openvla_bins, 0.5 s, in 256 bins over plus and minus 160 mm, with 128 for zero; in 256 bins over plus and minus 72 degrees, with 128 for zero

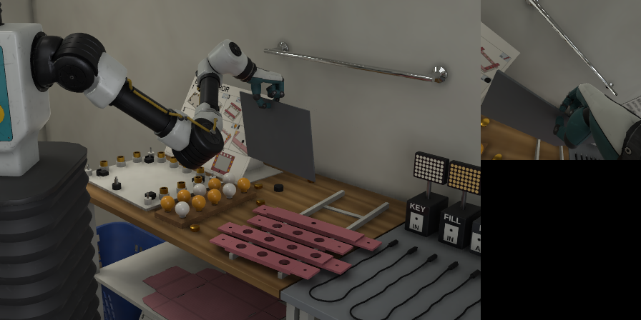R 94 -151 1865, 29 88 38, 79 -44 42, 0, tips 17 34 108, 20 48 107, 7 45 63, -10 43 56, -22 42 51. Base. Camera 779, -1 -94 -34

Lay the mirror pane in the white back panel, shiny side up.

128 128 128 128 128 128 0 128 128 128 128 128 128 128 128 128 128 128 128 128 128 128 107 183 157
